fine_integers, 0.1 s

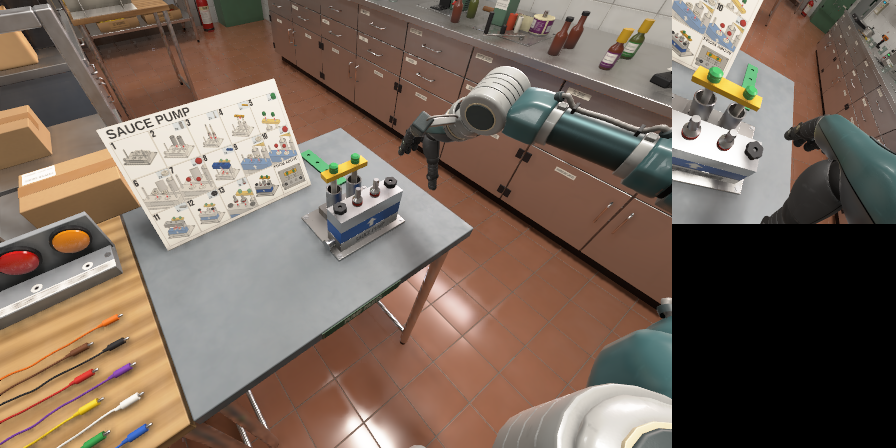R 534 -394 1063, 3 1 -100, 100 -4 3, 96, tips 15 -12 123, 21 106 124, 4 106 125, -12 107 122, -28 105 102. Base. Head -23 49. Camera 124 -36 1470, 61 -25 -75, -39 -92 0
53389,-39445,106302,22563,21622,468,9600,1459,-1212,12301,2097,10562,12424,379,10611,12500,-1245,10703,12158,-2801,10451,10212,0,0,0,-4010,8497

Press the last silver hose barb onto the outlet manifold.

done
